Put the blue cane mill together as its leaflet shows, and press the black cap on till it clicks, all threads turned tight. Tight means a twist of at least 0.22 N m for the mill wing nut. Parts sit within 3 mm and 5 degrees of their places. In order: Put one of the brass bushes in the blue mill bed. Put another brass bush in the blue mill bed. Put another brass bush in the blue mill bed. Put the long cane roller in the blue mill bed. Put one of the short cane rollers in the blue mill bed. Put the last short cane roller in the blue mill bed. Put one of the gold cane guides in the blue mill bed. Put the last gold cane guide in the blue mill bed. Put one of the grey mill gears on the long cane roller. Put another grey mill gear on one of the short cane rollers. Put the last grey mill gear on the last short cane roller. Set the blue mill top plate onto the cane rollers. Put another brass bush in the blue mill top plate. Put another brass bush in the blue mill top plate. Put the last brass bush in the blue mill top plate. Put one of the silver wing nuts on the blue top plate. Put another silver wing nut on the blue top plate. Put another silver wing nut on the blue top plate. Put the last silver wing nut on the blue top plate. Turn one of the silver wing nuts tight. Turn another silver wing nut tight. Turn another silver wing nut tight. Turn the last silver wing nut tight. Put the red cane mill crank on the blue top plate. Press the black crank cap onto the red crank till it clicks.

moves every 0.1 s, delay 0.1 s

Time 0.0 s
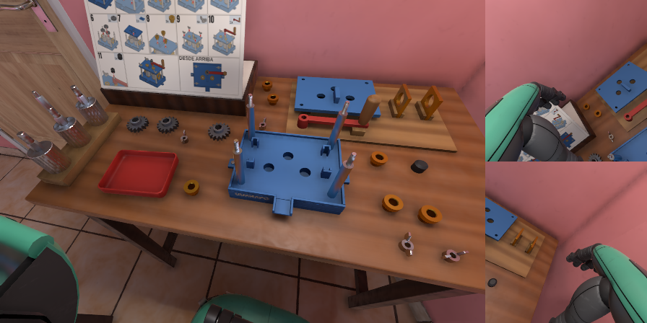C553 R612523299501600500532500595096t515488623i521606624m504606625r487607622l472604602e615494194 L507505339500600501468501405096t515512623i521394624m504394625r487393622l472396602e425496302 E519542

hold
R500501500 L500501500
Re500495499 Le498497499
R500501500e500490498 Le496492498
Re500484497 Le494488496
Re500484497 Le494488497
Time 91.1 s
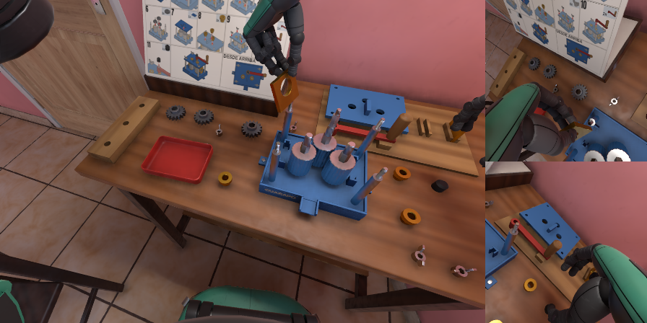C555 R595567305500600500508500600059t515510625i524584626m506584626r490541566l478539560e626533203 L519553336533592478569460439003t515463624i523445625m506445625r490458556l478459551e441512302 E506546

L500505487498481497500e497493498
L500508489498482497500e497496499
L500521491498487498500e496505501
L500535494499492499500
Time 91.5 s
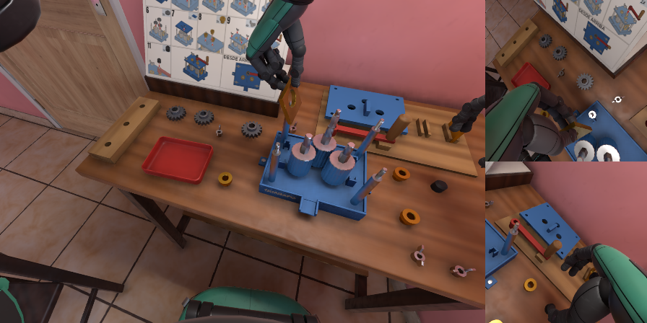C555 R595567305500600500508500600059t515510625i524584626m506584626r490541566l478539560e626532203 L520556332542590486580456459003t515463624i523445625m506445625r490458556l478459551e440509302 E506546

L500541498
L500543499
L500537499
L500529499i499508497m499509496r500499500l500499499
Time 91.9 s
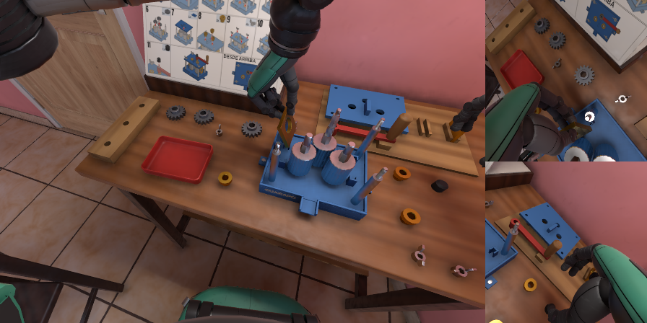C555 R595567305500600500508500600059t515510625i524584626m506584626r490541566l478539560e626533203 L520573331543589488582456463003t515463624i523445625m506445625r490458556l478459551e439516303 E506546

L500516500
hold
hold
L499499499
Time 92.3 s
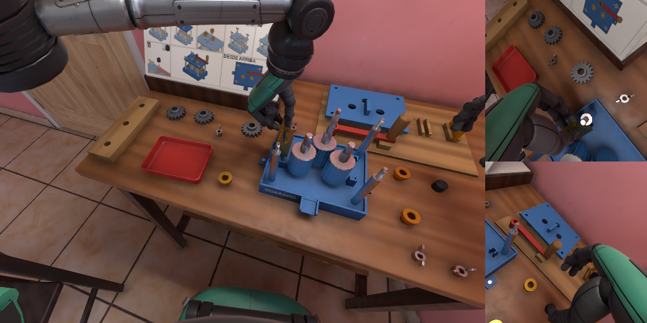C555 R595567305500600500508500600059t515510625i524584626m506584626r490541566l478539560e626533203 L520579331543589488581455463003t515463624i524445625m505445625r490457556l478458550e439520304 E506546

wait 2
L500499500
hold
L499501501497501498500
L498505502493502497500
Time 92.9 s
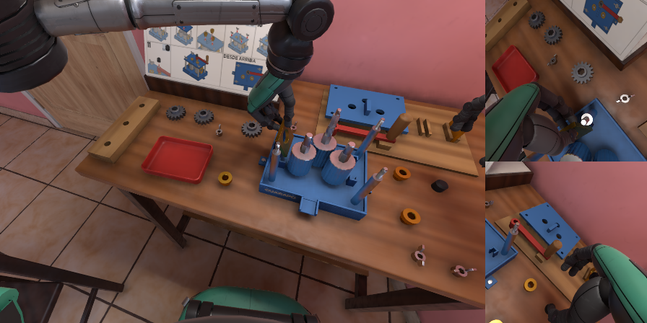C555 R595567305500600500508500600059t515510625i524584626m506584626r490541566l478539560e626533203 L520579331543589488581456463003t515463624i524445625m505445625r490457556l478458550e439520304 E506546

L495507502494503496500
L493506499499501497500
L493504497501497499500e492498499
L495503498498492503500
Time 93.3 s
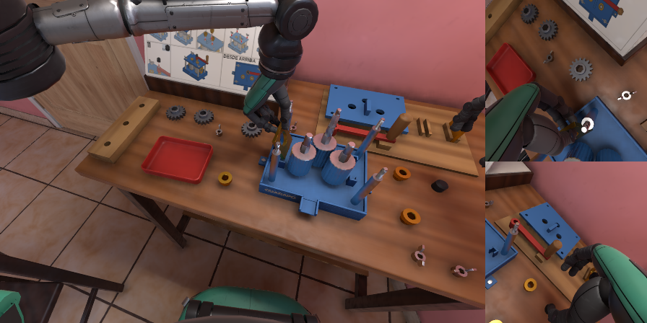C555 R595567305500600500508500600059t515510625i524584626m506584626r490541566l478539560e626533203 L519581331546587481579450464003t515463624i524445625m505445625r490457556l478458550e436523304 E506546

L500501500497492508500
L506500499499495513500
L511498498502499517500
L512498496504500518500
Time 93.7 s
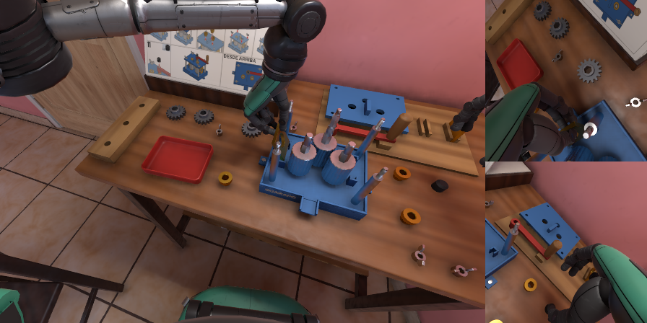C555 R595567305500600500508500600059t515510625i524584626m506584626r490541566l478539560e626533203 L517582331542589484585455471003t515463624i524445625m505445625r490457556l478458550e441521304 E506546

L513499495505500518500
L513500495505500518500
L510500496504500515500
hold
